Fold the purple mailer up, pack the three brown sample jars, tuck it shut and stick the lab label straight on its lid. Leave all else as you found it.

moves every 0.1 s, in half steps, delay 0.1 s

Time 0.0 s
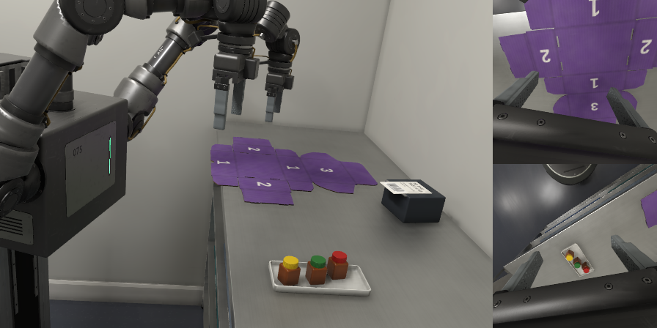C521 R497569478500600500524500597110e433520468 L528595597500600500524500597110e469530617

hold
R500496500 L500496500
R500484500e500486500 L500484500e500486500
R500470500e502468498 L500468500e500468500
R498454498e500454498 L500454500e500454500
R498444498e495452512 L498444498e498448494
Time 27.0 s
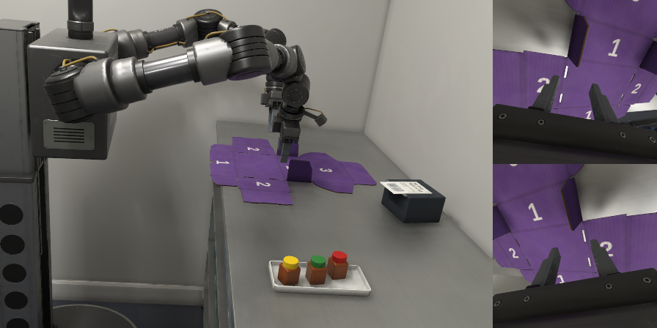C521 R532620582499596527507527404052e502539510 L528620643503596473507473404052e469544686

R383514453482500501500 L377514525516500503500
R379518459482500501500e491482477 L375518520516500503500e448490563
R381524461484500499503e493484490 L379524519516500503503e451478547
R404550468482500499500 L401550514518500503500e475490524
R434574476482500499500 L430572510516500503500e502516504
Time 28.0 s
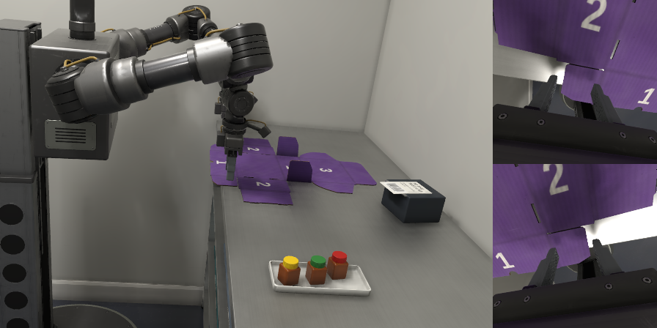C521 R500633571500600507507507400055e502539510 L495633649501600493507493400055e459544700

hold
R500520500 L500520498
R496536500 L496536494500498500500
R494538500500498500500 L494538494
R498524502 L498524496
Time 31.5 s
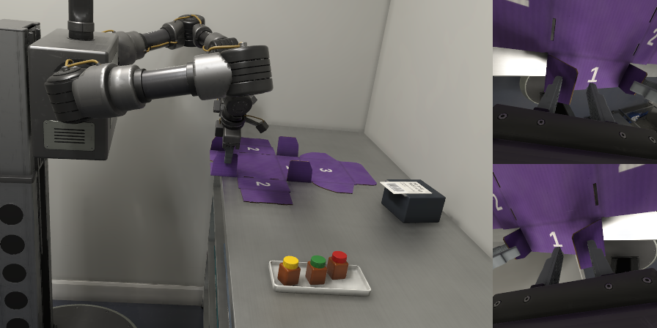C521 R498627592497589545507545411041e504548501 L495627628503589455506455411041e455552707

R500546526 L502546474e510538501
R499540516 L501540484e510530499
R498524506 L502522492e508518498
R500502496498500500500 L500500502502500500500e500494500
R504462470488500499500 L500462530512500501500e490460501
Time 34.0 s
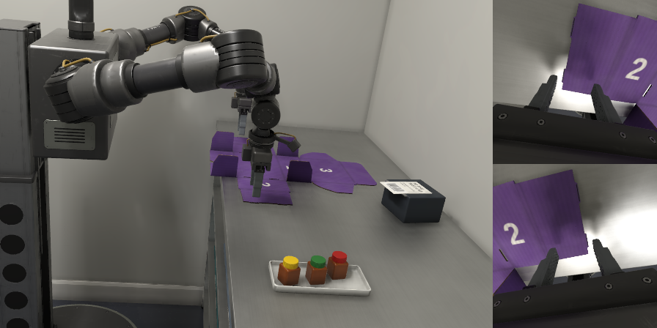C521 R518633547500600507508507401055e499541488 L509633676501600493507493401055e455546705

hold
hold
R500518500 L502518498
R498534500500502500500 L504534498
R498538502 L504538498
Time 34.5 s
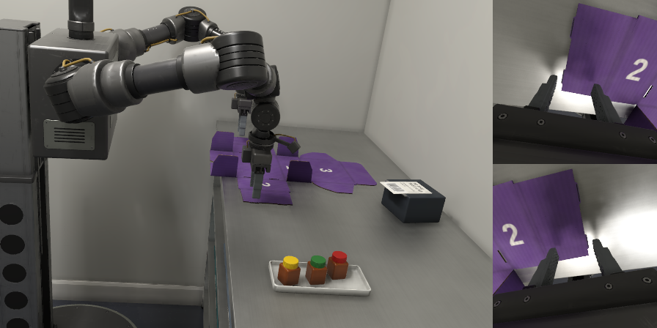C521 R518635547500600507508507401055e499541488 L509635675501600493507493401055e455547705

R500524504 L504524498
R498510508 L500512492
R497502512 L499504488
R499502514 L499504484
R499502512 L501502486
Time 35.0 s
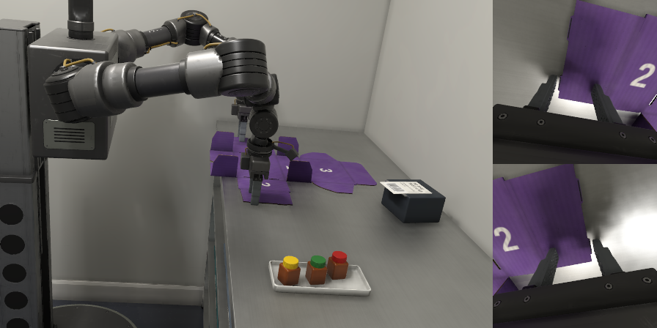C521 R518639548500600506507506400056e501545490 L509639674501600494507494400056e457550705

R501496510 L501496490
R500488508 L502488492e498488498
R501476510 L501478490
R499468510 L499470488
R497466512 L499466486
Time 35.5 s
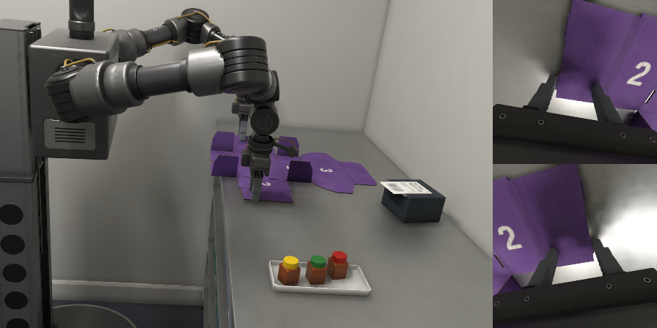C521 R518637549499600506507506400057e501544491 L509637673500600494508494400057e457548704

R497464516 L501464482
R499462522 L503464480
R499462524 L503464476
R498466528 L502466472
R498468530 L502468470
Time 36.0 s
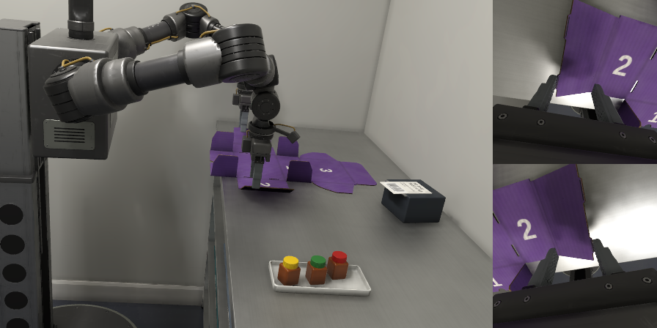C521 R518628552500600506507506400057e499538493 L509628670501600494508494400057e457543702

R498472534e493478522 L504472466
R498476534 L504476466
R498480534 L504482466
R498488530 L502488472
R499494516 L501494484
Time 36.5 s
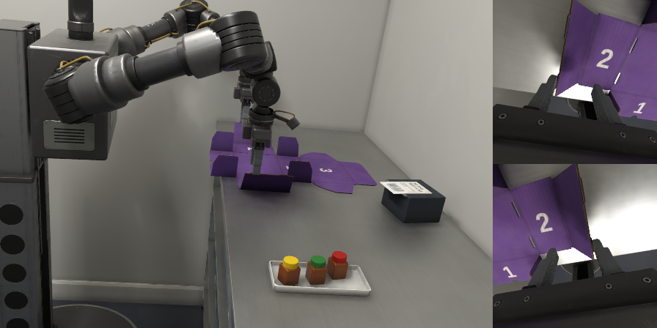C521 R517622558500600506507506400056e498533498 L510622664501600494508494400056e458539698

R502498500 L500498500
R503490478 L499490522e485490511
R502476466502504500507 L498476532e479476509
R491464491502524500500 L500464494500500498500e491468491
R480464529504548500514 L500462442502500498505
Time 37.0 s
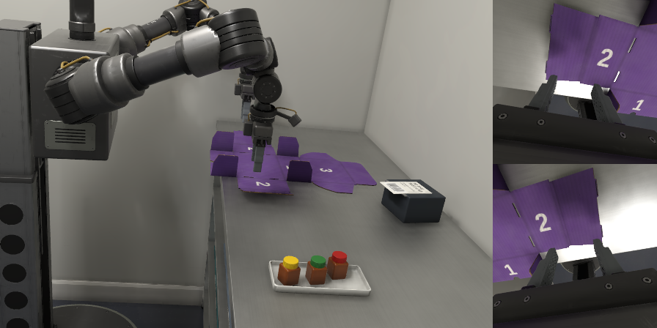C521 R518618555500600507505507400063e497532496 L510619667501600493507493401055e456536699

R469478552504568500500 L506476399504502498500
R467496552504580502510 L507494389506500498504
R467506550504586502500 L509506385506500496500
R465508548504590502510e507504544 L507506383504500496503
R465506550504590502500 L507506383504500496500
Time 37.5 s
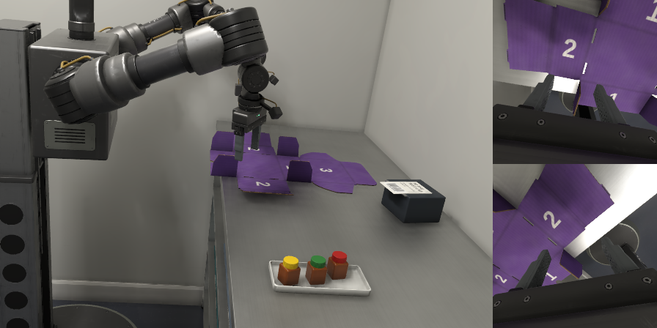C521 R510615567504600509446510416088e498531501 L511615643503600497507497400067e463532687

R463506550504588502509e501494554 L505510385504500496503e540488407
R465508550504588502500e500494558 L506528395504500496500e539498409
R467514546504584502505 L505552412504500498500e537520424
R470540540504572502500 L503584444e537550456
R478564531502554500500 L503598476
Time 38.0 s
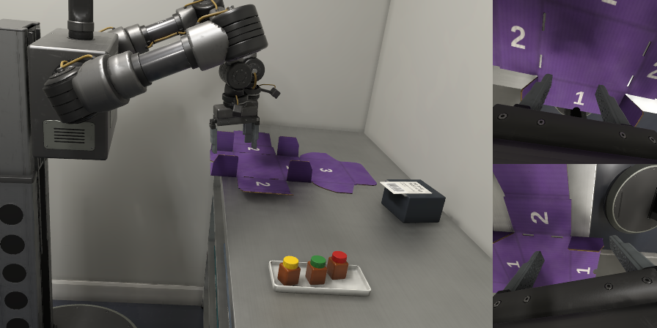C521 R502618579509599507404511474106e498531514 L512622617506600501507500400070e473532666

R489554519502532500500 L502570498
L500532502
hold
hold
hold
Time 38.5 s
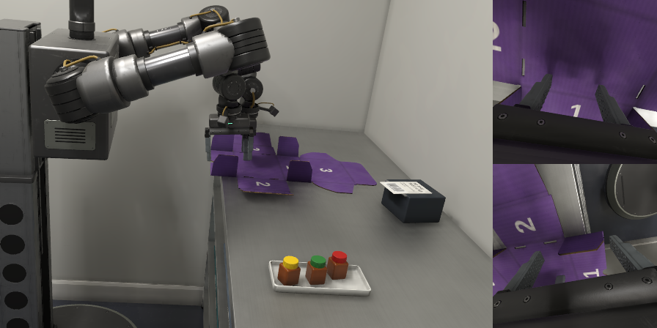C521 R500626582510599506401511493106e500537521 L512634616506600501507500400070e478541663

hold
hold
L500500502
hold
hold
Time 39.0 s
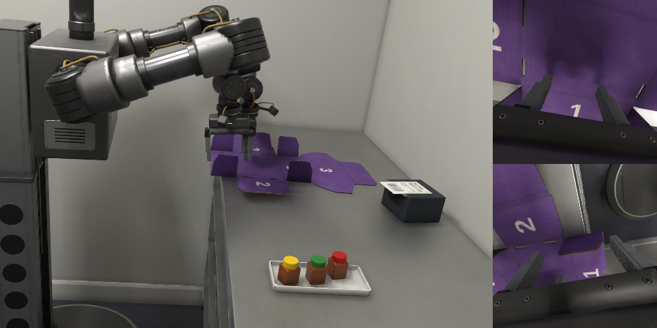C521 R500626582510599506401511493106e500537521 L513634616506600500507500400070e477541664

hold
R500526504 L500520502
R498548504 L500540504
R498548504 L500546504
R502526502 L500536504
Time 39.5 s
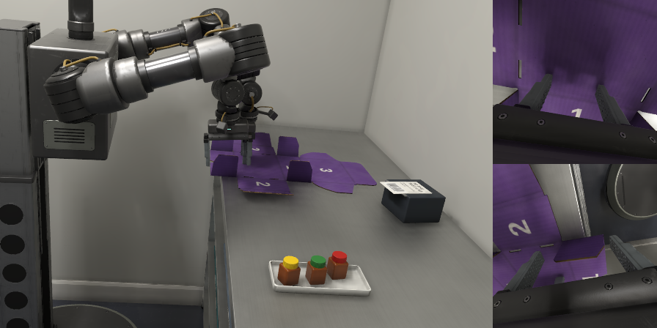C521 R500632582510599506401511493106e502540522 L512639617506600500507500400070e478544664

R508508502 L500524502
R516502501
R520494503
R518482501
R516470501
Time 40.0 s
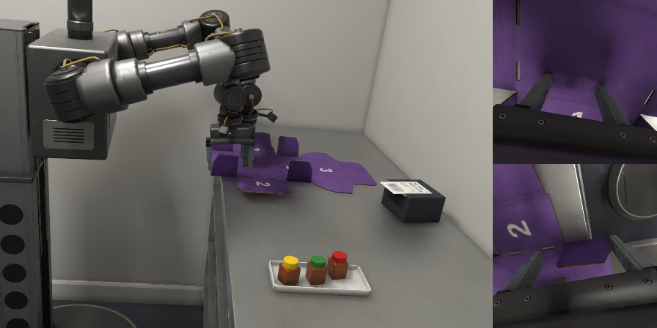C521 R501633583510599506401511493106e502543522 L512639617506600500507500400070e479545664

R520466503
R528466504
R534466504
R542468503
R548472503e490478501
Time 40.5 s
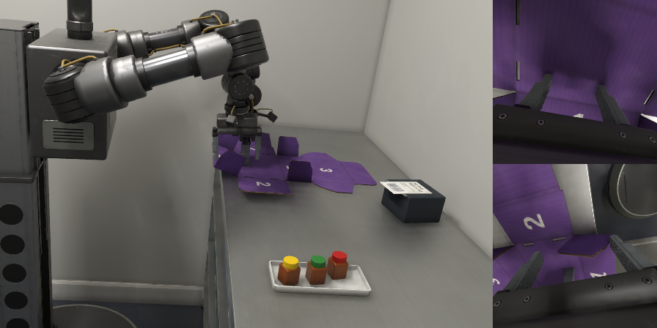C521 R506625583510599506401510493107e501538521 L513639617507600500507500400070e479545664

R554478503
R558484504
R562492504
R564498504
R560506504
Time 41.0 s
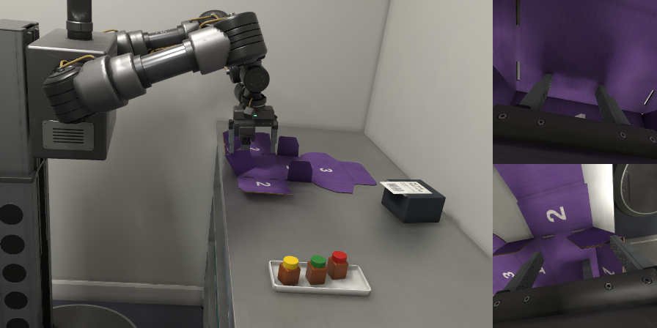C521 R517619584508599506401509493106e500535521 L513639617507600500507500400070e479545664

R552512503
R542514503
R532514502
R522512501
R520508501
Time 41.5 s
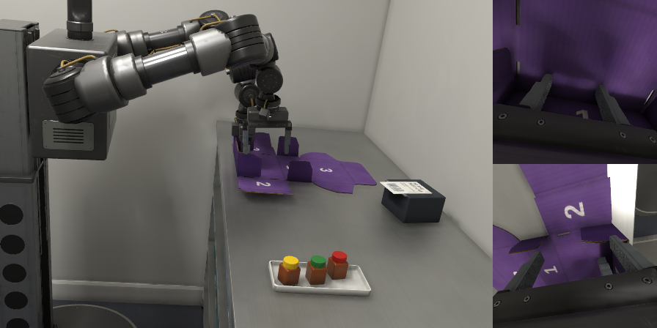C521 R526619584509599507401509493106e500537524 L513639617507600500507500400070e479545664

R530488502498500498500
R548470503
R572474506500500500500
R587496509500500502500
R591524509
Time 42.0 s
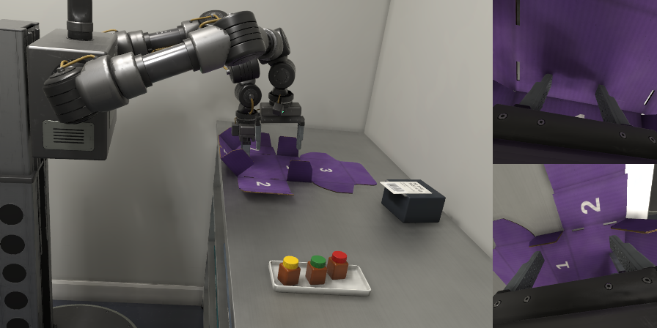C521 R536615585508599506401509493106e499535528 L513639617507600500507500400070e479545664

R585542509500500502500
R557566507 L500530502
R530578504e511550519 L500534502
R510560501e510530501
R506530500e506514500
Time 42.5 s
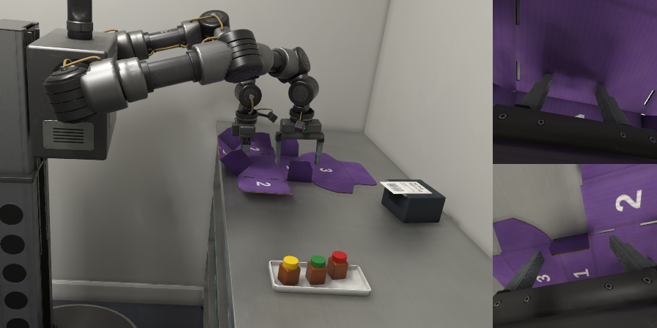C521 R550627586507600506401507493106e500547540 L513639617507600500507500400070e479545664

Re500502500
hold
R504504502
hold
hold
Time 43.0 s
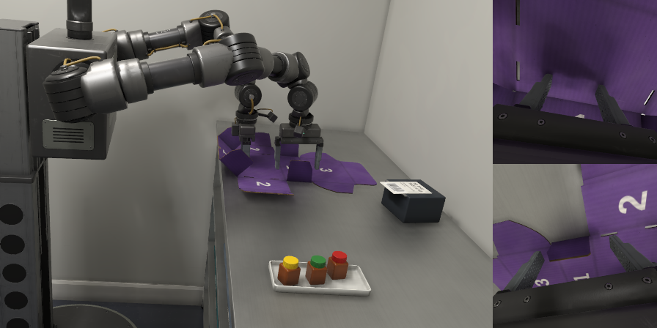C521 R550629586507600506401508493106e500549540 L513639617506600500507500400070e479545664

R506524502
R506542504
R506544504
R506526502
R498512500
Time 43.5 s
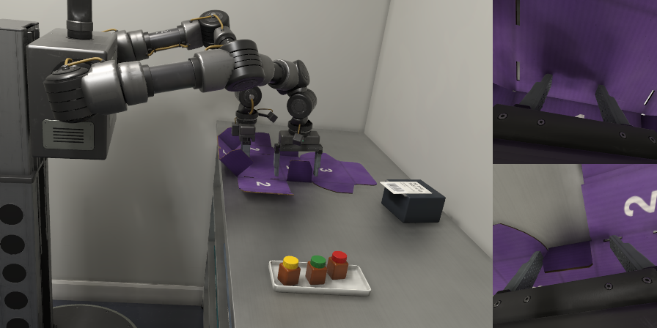C521 R550635586507600506401508493106e501552540 L513639617506600500507500400070e479545664

R490506501
R490494501
R492482500498500502500
R490474499498500504500
R484468501498500506500
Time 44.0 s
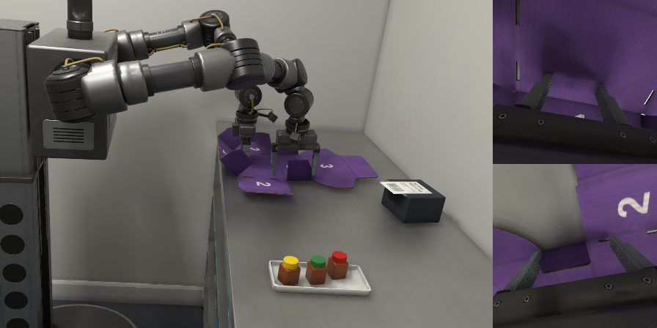C521 R547632586507600506401507493107e501550538 L513639617506600500507500400070e479545664

R478466499500500506500
R474468500500498506500e493464486
R466468498498498508500e493466486
R460470498499500512500e493470490
R454472497499500516500
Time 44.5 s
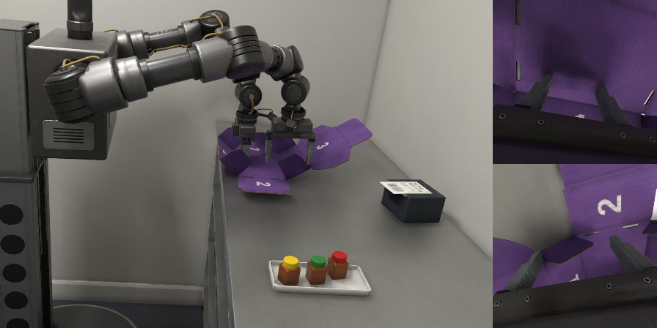C521 R541625585503600505400504493107e500544536 L513639617506600500507500400070e479545664

R452478497499500518500
R450486495497500518500e491474491
R450492497497500518500
R452500497497500516500
R458504499499500516500
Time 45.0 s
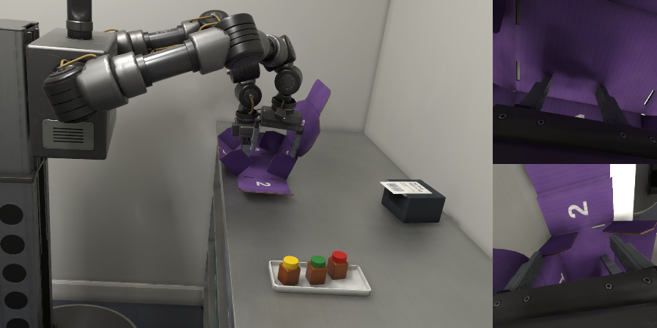C521 R529619585492600505401492493106e499537533 L513639617506600500507500400070e479545664

R470506498499500514500
R478508497499500512500e498496496
R484514499499500510500e498496500
R486520499499500510500
R488522499
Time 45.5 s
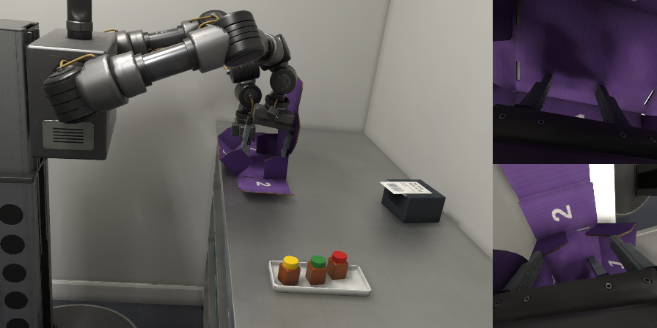C521 R523619584487599505401487493107e498536530 L513639617506600500507500400070e479545664

hold
hold
hold
L500490502500500500481
L500444502500500500463
